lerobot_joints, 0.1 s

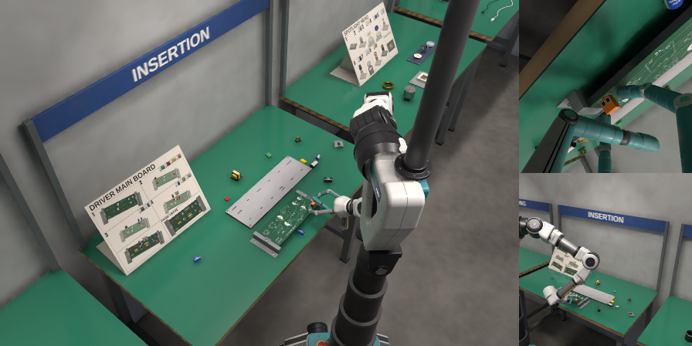R joints -36 62 -64 112 -51 -90 132, 109 -437 38, 54 -57 -62, 64 -20 74, 52, tips 0 53 154, 19 11 200, -19 11 200. Torso joints 525. Base. Camera 365 817 1513, -2 -70 -71, -100 3 0
{"j1.pos": -36.4, "j2.pos": 62.2, "j3.pos": -64.4, "j4.pos": 112.1, "j5.pos": -50.6, "j6.pos": -89.6, "j7.pos": 131.5, "grip.pos": 30, "thumb_x.pos": 0.0, "thumb_y.pos": 53.2, "thumb_z.pos": 154.3, "index_x.pos": 18.8, "index_y.pos": 11.5, "index_z.pos": 199.7, "middle_x.pos": -19.4, "middle_y.pos": 10.5, "middle_z.pos": 199.9, "t1.pos": 524.9, "forward.pos": 0.0, "left.pos": 0.0, "turn_left.pos": 0.0}

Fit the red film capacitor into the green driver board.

{"j1.pos": -37.0, "j2.pos": 62.7, "j3.pos": -64.5, "j4.pos": 113.5, "j5.pos": -50.9, "j6.pos": -90.6, "j7.pos": 131.3, "grip.pos": 30, "thumb_x.pos": 0.0, "thumb_y.pos": 53.3, "thumb_z.pos": 154.2, "index_x.pos": 18.4, "index_y.pos": 11.9, "index_z.pos": 199.6, "middle_x.pos": -19.7, "middle_y.pos": 10.2, "middle_z.pos": 199.8, "t1.pos": 524.9, "forward.pos": 0.0, "left.pos": -0.1, "turn_left.pos": 0.0}
